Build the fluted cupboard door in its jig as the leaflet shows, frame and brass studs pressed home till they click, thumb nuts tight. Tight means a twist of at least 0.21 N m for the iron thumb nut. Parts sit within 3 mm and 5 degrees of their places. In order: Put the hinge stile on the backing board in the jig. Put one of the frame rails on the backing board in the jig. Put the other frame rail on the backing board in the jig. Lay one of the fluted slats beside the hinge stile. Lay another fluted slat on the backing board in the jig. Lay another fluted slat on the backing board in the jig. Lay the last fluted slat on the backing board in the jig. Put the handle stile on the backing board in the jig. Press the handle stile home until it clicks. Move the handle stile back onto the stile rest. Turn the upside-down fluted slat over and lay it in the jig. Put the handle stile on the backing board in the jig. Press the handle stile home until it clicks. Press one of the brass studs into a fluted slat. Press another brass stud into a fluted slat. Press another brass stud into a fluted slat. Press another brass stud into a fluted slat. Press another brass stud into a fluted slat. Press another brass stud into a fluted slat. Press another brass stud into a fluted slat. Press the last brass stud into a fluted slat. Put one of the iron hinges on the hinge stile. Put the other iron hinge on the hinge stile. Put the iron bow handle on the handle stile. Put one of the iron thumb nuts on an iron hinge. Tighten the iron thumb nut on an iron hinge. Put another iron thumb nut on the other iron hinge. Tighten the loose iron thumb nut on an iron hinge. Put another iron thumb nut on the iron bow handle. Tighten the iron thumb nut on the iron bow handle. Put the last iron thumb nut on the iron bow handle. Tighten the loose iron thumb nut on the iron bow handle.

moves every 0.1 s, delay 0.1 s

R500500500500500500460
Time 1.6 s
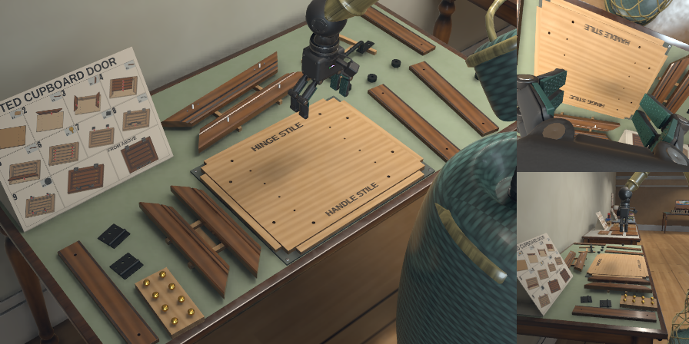C545 R537778589500600500424500435112e613636551

R495503507500504500500
R487508518500509500500
R477514532500516500500
R469519544500522500500
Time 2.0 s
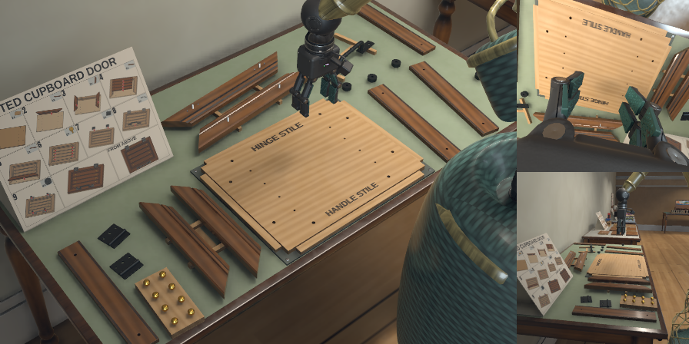C545 R531782596500600500416499446072e606639555

R465522550500526500500
R464523552501527500500
R464523552501527500500e457536520
R463523552501527501500e460540521
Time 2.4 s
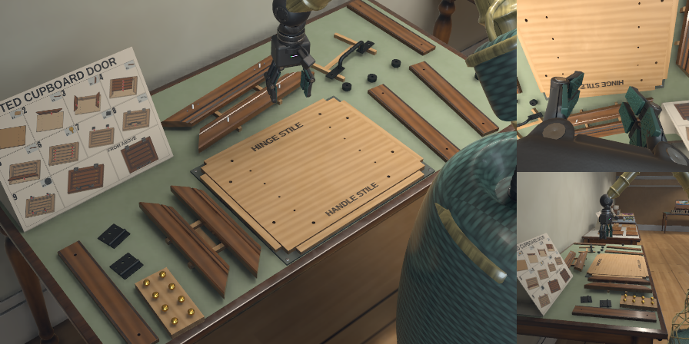C545 R516791619500600499401500483072e586654563

R463523554501528501500e460543520
R463523553501527500500e461547519
R463523552502527500500e464550519
R463523552502527501500e466555519
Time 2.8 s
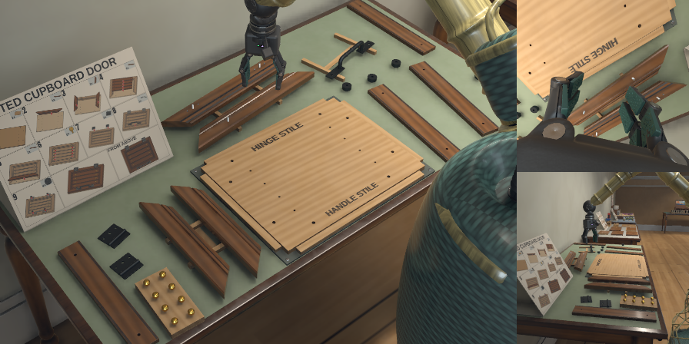C545 R500801642501600499403501525072e569675573

R464523552502527501500e469559521
R465525551501527501500e472566522
R469527545501523501500e479566521
R475528536502518501500
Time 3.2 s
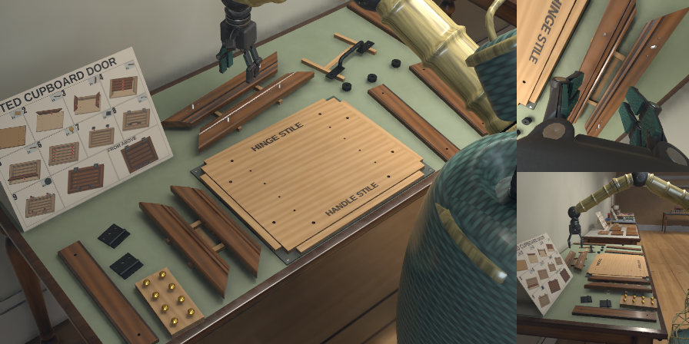C545 R486812664500600499419501559072e558703583

R484525524502513501500
R491521512501507501500
R497515505
R500511502
